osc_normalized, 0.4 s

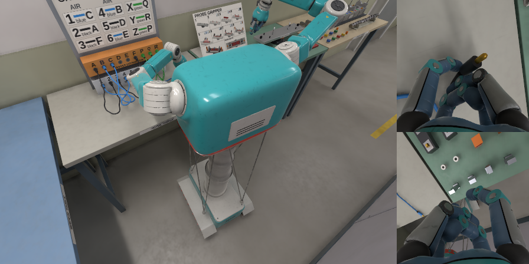R 403 -403 1117, 19 7 -98, -92 -33 -21, 0, tips 0 18 95, 15 0 123, 0 -16 67, -15 0 123. L 576 -44 883, 31 -44 -84, 50 -68 54, 0, tips 0 -18 95, 10 0 121, 0 16 67, -6 0 120. Base. Camera -438 388 1597, 55 -30 -78, -46 -89 1

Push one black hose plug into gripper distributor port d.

[0.000, 0.000, 0.000, 0.000, 0.000, 0.000, 1.00, 0.000, 0.000, 0.000, 0.000, 0.000, 0.000, 0.000, 0.000, 0.000, 0.000, 0.000, 0.000, -0.002, -0.010, -0.169, 0.000, 0.001, -0.017, 1.00, 0.000, 0.000, 0.000, 0.000, 0.000, 0.000, 0.000, 0.000, 0.000, 0.000, 0.000, 0.000, 0.000, 0.000, 0.000]
